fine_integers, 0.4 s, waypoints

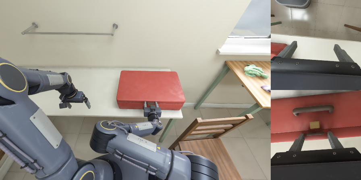R 504 -112 121, 93 -2 -36, 2 100 0, 68. L 412 341 231, 0 0 -100, 1 100 0, 108. Base. Head 0 50. Camera 50 2 821, 64 0 -77, 0 -100 0
50424,-11228,12132,190,19337,-123,6810,41225,34095,23054,-147,-31376,46,10807,0,0,0,-5,8736

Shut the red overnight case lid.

50094,-11263,12261,214,19343,-106,7599,41223,34091,23039,-148,-31376,24,10807,-19,-2,-1,-27,8723
